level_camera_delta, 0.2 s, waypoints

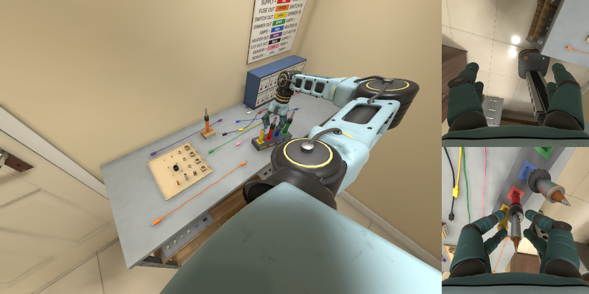R 250 484 544, -7 99 -11, 82 0 -57, 30, tips 18 -23 131, 19 23 131, -19 22 131, -19 -22 131. L -433 291 -79, 0 100 0, 62 0 78, 112, tips 19 66 131, 19 -66 131, -19 -66 131, -19 66 131. Base. Head -52 50. Camera 619, 0 76 65, 100 0 0

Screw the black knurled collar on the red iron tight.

R505501497503461499493t501505500i500495500m500496500r500504500 L500500500 B500500500 E501500
